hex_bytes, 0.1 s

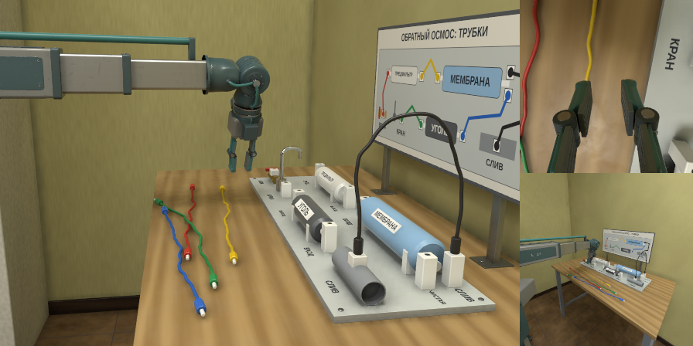R -45 257 1206, -12 94 33, 94 0 34, 27. Base. Camera 1209, 0 22 97, 100 -1 0

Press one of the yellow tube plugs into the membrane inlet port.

8E67DF8BA7C68A285DB84800800800
